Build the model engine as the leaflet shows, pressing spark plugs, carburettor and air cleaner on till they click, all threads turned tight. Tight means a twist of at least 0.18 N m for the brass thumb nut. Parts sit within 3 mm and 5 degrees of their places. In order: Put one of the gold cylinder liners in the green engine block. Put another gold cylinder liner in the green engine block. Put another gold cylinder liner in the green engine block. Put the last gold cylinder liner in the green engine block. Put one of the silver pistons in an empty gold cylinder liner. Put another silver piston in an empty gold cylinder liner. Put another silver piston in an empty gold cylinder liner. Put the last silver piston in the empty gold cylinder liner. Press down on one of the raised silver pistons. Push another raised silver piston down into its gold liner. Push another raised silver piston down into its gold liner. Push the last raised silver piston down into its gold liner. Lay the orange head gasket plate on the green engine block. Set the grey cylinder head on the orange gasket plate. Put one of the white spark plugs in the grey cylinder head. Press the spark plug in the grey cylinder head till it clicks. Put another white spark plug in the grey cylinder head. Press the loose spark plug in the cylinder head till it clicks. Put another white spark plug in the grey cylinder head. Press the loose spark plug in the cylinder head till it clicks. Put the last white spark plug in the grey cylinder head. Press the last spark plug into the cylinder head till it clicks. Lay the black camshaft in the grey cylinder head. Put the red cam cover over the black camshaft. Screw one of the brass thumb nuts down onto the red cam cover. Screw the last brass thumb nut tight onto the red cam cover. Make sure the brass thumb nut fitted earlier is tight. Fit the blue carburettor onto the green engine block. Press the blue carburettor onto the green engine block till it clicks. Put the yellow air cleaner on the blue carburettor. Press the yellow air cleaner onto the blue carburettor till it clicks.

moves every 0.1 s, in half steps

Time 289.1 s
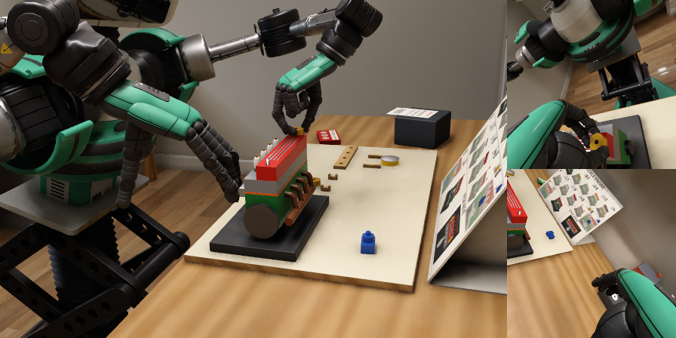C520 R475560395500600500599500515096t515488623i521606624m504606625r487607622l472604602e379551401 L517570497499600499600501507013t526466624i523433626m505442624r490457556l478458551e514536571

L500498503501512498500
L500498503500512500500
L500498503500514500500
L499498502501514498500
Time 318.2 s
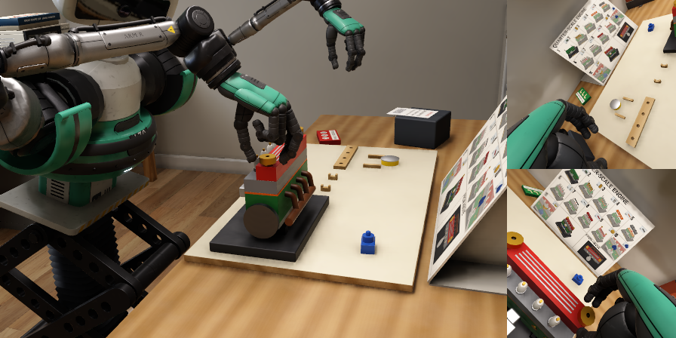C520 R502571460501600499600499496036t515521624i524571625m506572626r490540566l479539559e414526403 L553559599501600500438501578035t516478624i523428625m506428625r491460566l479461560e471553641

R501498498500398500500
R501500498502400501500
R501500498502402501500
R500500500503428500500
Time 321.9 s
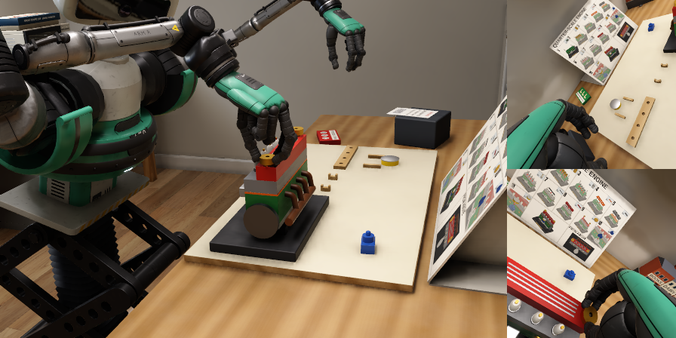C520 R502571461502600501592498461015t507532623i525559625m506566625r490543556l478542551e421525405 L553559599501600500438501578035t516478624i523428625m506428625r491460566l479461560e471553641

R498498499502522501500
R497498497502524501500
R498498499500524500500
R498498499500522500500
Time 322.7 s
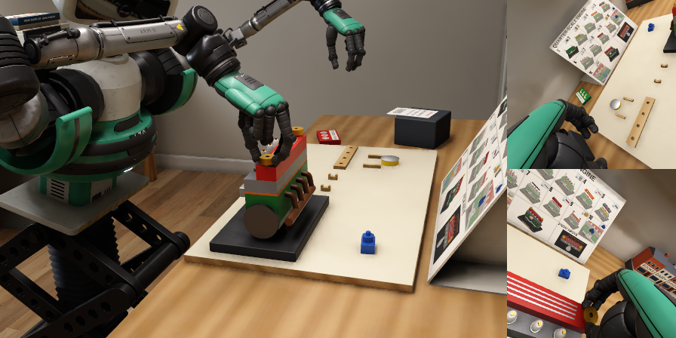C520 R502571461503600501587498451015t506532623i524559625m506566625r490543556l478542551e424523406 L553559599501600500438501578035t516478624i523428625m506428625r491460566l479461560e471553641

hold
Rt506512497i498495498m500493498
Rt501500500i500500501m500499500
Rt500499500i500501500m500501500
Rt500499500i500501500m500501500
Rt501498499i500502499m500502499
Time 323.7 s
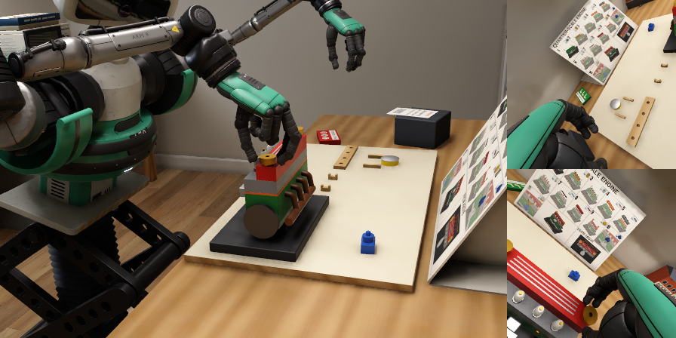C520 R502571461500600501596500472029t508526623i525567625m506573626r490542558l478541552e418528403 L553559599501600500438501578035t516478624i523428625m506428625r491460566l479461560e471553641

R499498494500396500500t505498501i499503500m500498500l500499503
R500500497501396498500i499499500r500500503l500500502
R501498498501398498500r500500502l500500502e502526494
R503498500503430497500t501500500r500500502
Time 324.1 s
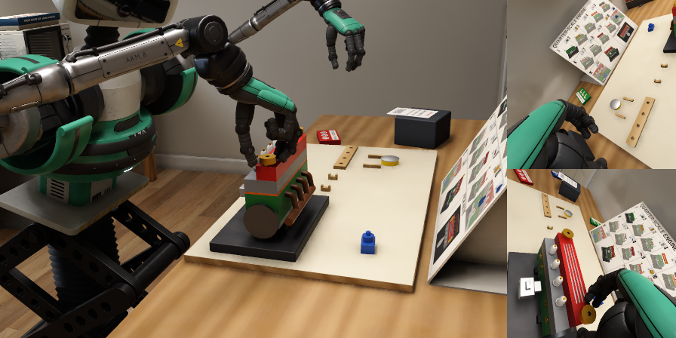C520 R501572460499600499588502547036t514522624i524572625m506572625r490541563l478539556e414537399 L553559599501600500438501578035t516478624i523428625m506428625r491460566l479461560e471553641

R502498501
Rt501500500r500500502l500500502
R497498500502500501500r500499501
hold
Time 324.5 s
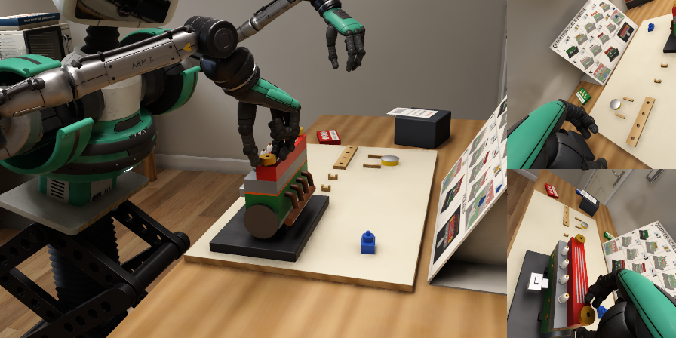C520 R502571460500600500576500565035t515522624i524572625m506572625r490541566l478539559e414537399 L553559599501600500438501578035t516478624i523428625m506428625r491460566l479461560e471553641

R500500500500500500500
Rt500502500m500498500l501500501
Rt500505500i500496500m500495500
R498500499m500495500
Rt500505500m500495500
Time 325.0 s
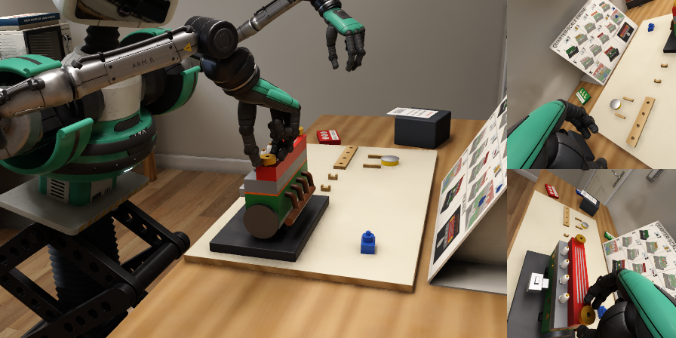C520 R502571460500600501576500565028t515525624i524569625m506568626r490540566l479539560e414537399 L553559599501600500438501578035t516478624i523428625m506428625r491460566l479461560e471553641

Rt500504500i500496500m500495500
Rt500504500m500495500
Rt500504500i500496501m500499500
Rt500499500i500496500
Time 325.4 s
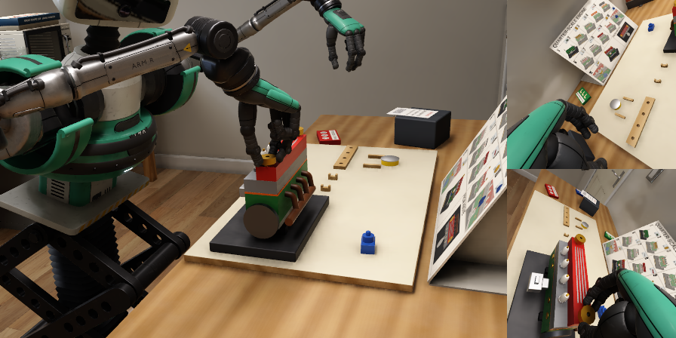C520 R502571460500600501576500565022t515529625i524566625m506565626r490540566l479539560e414538399 L553559599501600500438501578035t516478624i523428625m506428625r491460566l479461560e471553641

Ri500495500
Rt501509498i499496499m500494498l500500499
Rt502518494i498492497m500490496r500500497l500500497
Rt502519494m500490496
Rt502521493i499491497m500489496r500500497l501500497
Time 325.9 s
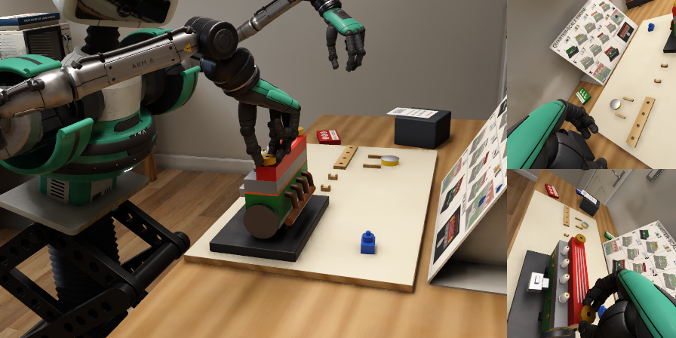C520 R502572460499600500576500565018t515531624i524564625m506564625r490540563l479539557e414538399 L553559599501600500438501578035t516478624i523428625m506428625r491460566l479461560e471553641

Rr500500497l501501497
Rr500500497
Rt502521493i498490497r500500497l500500498
R499498502500502500500m499489495r500500497l500500498
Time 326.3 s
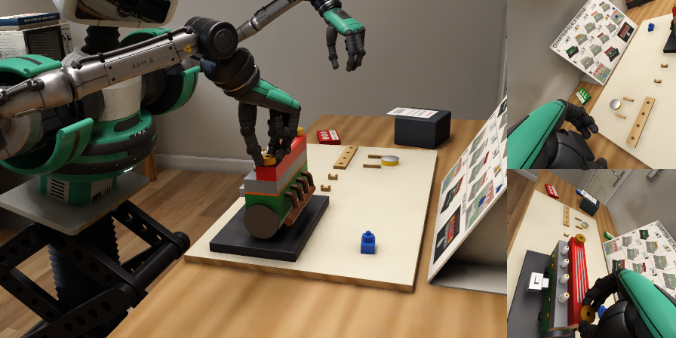C520 R502571460500600501576500565018t516531624i524563625m507564626r490540560l479540554e414538399 L553559599501600500438501578035t516478624i523428625m506428625r491460566l479461560e471553641

R499498502499514502500t502522492l500500498
R499500502499528502500m499488495r500501498l500501498
R500498500500534500500t502523492i498490497
R498498499500536500500t504524491i498489496m500487495r500501499l500501499
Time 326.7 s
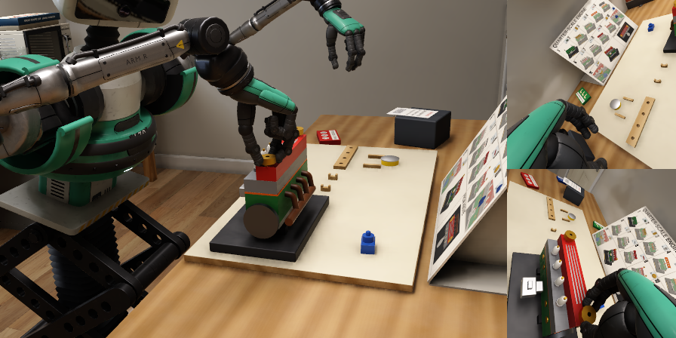C520 R501571460499600501588501548017t512531624i524563625m506564625r491540558l479540552e413537399 L553559599501600500438501578035t516478624i523428625m506428625r490460566l479461560e471553641

R501500498500538500500t505527490i497488496m499486494r499501499l500501499
R501500498498538499500
R500498497498528499500i497488496m499486494r499501499l500501499
R500498497500518500500r500501499
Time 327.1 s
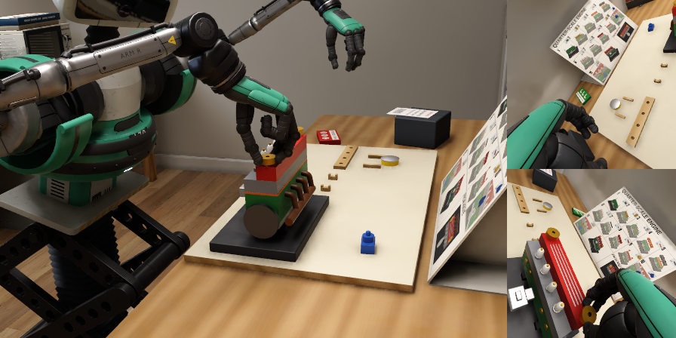C520 R501571460500600500596500527016t509532623i524563625m506564625r490541557l478542551e413535400 L553559599501600500438501578035t516478624i523428625m506428625r491460566l479461560e471553641

R501498498500514500500
R500498500500514500500
R500498500499514502500
R498498499499512502500
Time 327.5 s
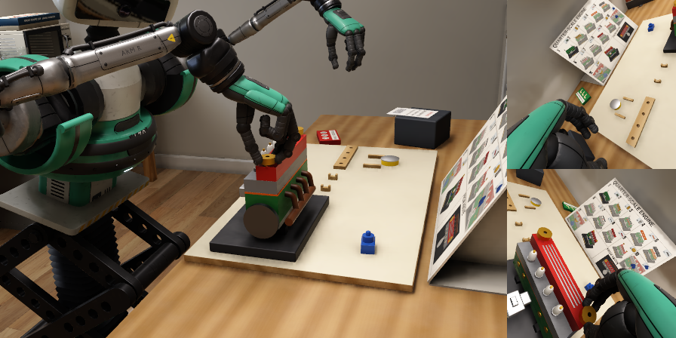C520 R501571460499600500599501517016t508532623i524562625m506564625r490542556l478542551e414534400 L553559599501600500438501578035t516478624i523428625m506428625r491460566l479461560e471553641

R498498499500512500500
R498498499500514500500
R498498499500514500500
R500498500500512500500
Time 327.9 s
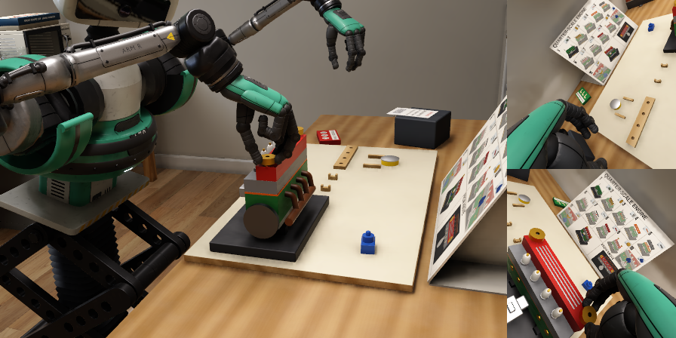C520 R501571460500600501600500508015t506533623i524562625m506564625r490542556l478542551e414534400 L553559599501600500438501578035t516478624i523428625m506428625r491460566l479461560e471553641

R498498499500512500500
R498498499500514500500
R500500500500496500500
hold
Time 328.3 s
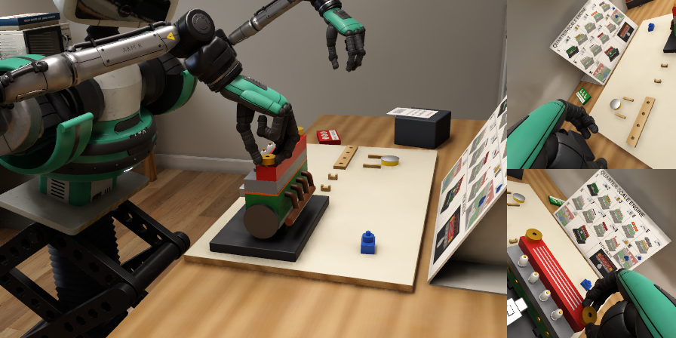C520 R501572460500600501600500507015t506533623i524561625m506564625r490542556l478542551e415533400 L553559599501600500438501578035t516478624i523428625m506428625r491460566l479461560e471553641

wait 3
Rt507515496i499494498m500492497r500501500
Rt501501500i500499500m500499500r500501500
Rt500499500i500501500m500501500r500499500
Rt500499500i500502500m500501500r500499500
Rt501498500i500502500m500502500
R499496502t501498500i500503500m500502500
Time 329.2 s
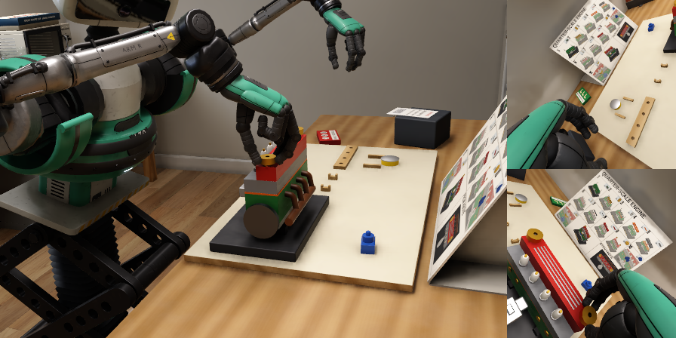C520 R501572460500600501600500507020t505530623i524564625m507566626r490541556l478542551e415534400 L553559599501600500438501578035t516478624i523428625m506428625r491460566l479461560e471553641

R501476506500498500500t504491500i500508500m500508499r500499502l500499501
R504458517500494500500t506492500i499508500m500506499r500499506l501498505
R518468547500484500500t507494501i499505500m500504500r500499505l500498504
R531488578498474499500t506498501l501498504e562470526
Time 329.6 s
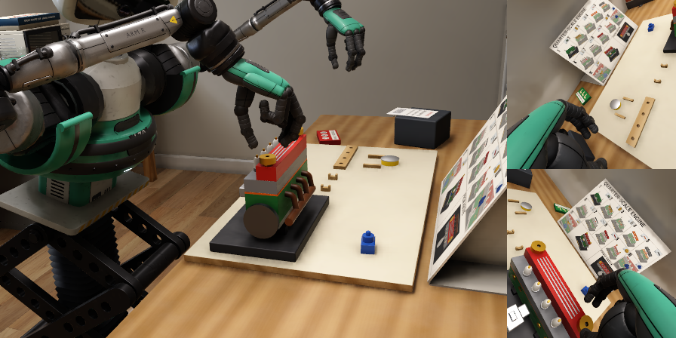C520 R502566463500600501599500510034t510523623i524571625m507572625r490540560l478540554e419530402 L553559599501600500438501578035t516478624i523428625m506428625r491460566l479461560e471553641

R535498592497470500500m500499500r500500502l501498503e574472533
R536498595500468500500r500500502e573476537
R534498593501468498500r500500502l500500502
R532496589501470498500r500500502
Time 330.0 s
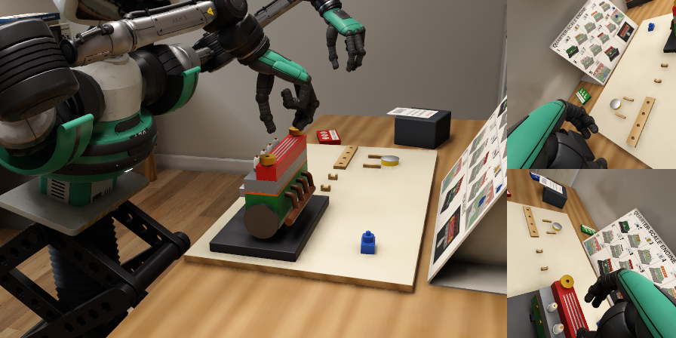C520 R511565485499600500593501536035t514522624i523571625m507572625r490540563l479538557e435525410 L553559599501600500438501578035t516478624i523428625m506428625r491460566l479461560e471553641

R527498577500476500500r500500502l500500501
R522498558501482498500r500500502l500500501
R513500531501488498500l500500501
Rl500501501
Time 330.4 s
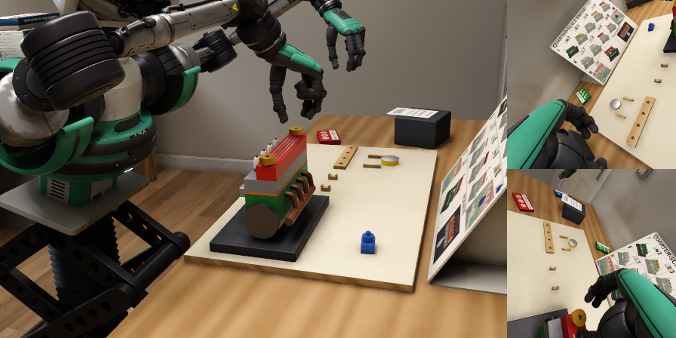C520 R516565498499600500587501549035t514522624i523571625m507572625r490540565l479538559e445525417 L553559599501600500438501578035t516478624i523428625m506428625r491460566l479461560e471553641

hold
R498498499
R500500500
R498506499
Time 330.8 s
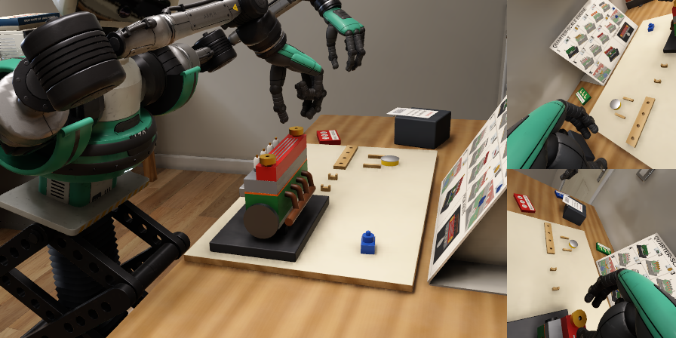C520 R516565498500600500587500549035t514522624i523571625m507572625r490540566l478539559e445525417 L553559599501600500438501578035t516478624i523428625m506428625r491460566l479461560e471553641

R497514497e495500496
R497520497e495500496
R498522499
R498520499
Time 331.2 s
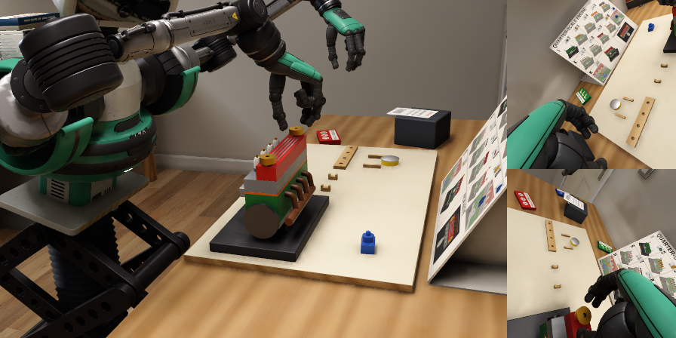C520 R516568498500600500587500549035t514522624i523571625m507572625r490540566l478539559e445525416 L553559599501600500438501578035t516478624i523428625m506428625r491460566l479461560e471553641

R500516500
R500508500
hold
hold
Rt501505500i500496500m500495500
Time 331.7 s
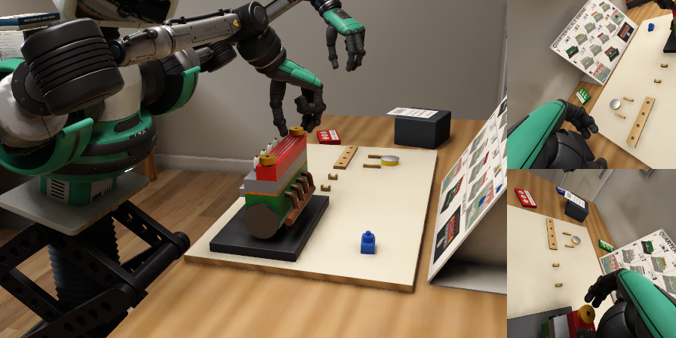C520 R516571498500600500587500549035t514522624i523571625m507572625r490540566l478539559e445526416 L553559599501600500438501578035t516478624i523428625m506428625r491460566l479461560e471553641

hold
Rt501505500
Rt500504500i500496500m500495500
Rt500504500i500496500m500495500
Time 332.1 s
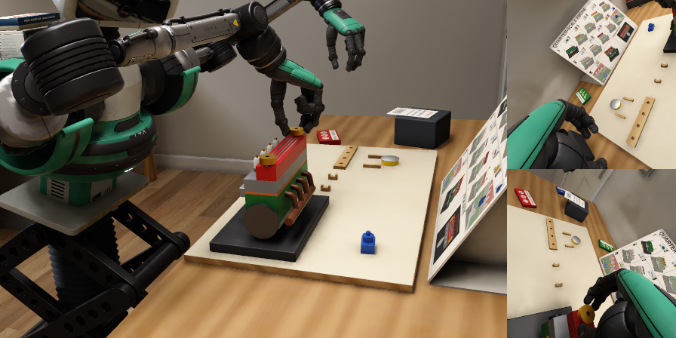C520 R516571498500600500587500549025t515527624i524567625m507567625r490540566l478539559e445526416 L553559599501600500438501578035t516478624i523428625m506428625r490460566l479461560e471553641

Rt500504500i500496500m500498500
Rt500504500i500501500m500501500
Rt500505498i500498499m500496498
Rt501516495i499492498m499491497r500501498l500500498
Rt502525490i498486496m499486494r500500497l501500497
